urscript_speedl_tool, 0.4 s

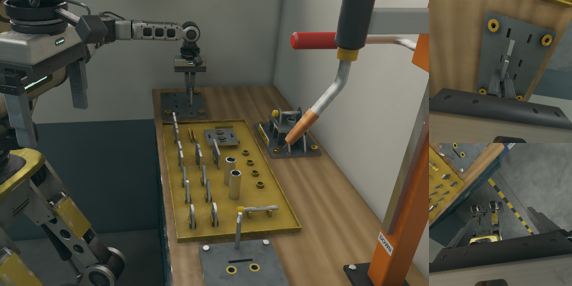R -204 258 500, 0 100 0, -27 0 -96, 110. L -66 586 1399, 0 100 -1, -99 0 -14, 6. Base. Camera 653, 2 50 87, 100 -4 0

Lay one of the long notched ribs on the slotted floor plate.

speedl(in_tool([0.000, 0.000, 0.000, 0.00, 0.00, 0.00]), a=5) # right
rq_move(0) # right
speedl(in_tool([-0.007, 0.000, 0.027, 0.00, 0.00, 0.00]), a=5) # left
rq_move(255) # left
set_base([0.000, 0.000, 0.000])
